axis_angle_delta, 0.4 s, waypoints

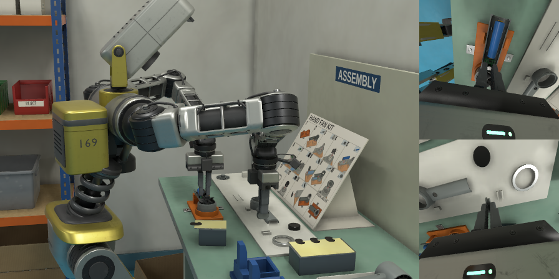R 394 -176 72, 0 1 -100, -26 -97 0, 7. L 320 48 67, 0 0 -100, 96 -27 0, 9. Base. Camera -391 -1391 604, 44 87 -23, 89 -45 1

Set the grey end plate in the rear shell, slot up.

right gripper: 0.0
left position: 0.0 0.0 -0.3; rotation: -0.83 -0.42 0.36 0.1; gripper: 1.9
